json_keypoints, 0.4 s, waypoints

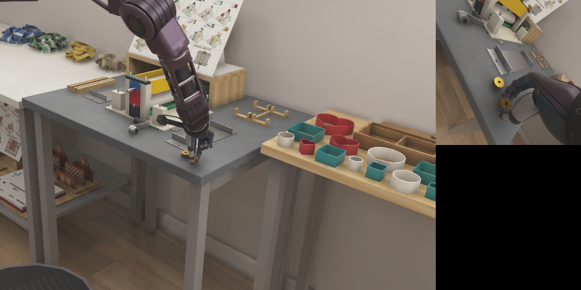R 417 -323 842, 0 0 -100, 76 65 0, 19, tips 13 23 104, 20 55 105, 5 55 105, -8 34 53, -17 33 48. Base. Camera -286 -1295 1415, 57 71 -40, 80 -60 8
{"arm": {"points": [416.3, -323.4, 961.8, 401.7, -336.3, 841.7, 431.7, -310.6, 841.8], "thumb": [12.8, 22.6, 104.3], "index": [19.9, 54.5, 105.2], "middle": [4.8, 54.8, 105.2], "ring": [-8.4, 34.2, 52.9], "little": [-17.4, 32.5, 48.1]}, "base": [0.0, 0.0, 0.000]}

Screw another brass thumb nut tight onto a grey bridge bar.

{"arm": {"points": [421.5, -274.9, 1019.6, 412.8, -283.2, 899.6, 430.0, -265.9, 899.6], "thumb": [12.8, 31.9, 102.3], "index": [18.9, 49.5, 104.3], "middle": [5.5, 50.0, 103.2], "ring": [-8.3, 34.2, 50.0], "little": [-17.2, 32.9, 45.0]}, "base": [-0.2, 0.2, -0.001]}
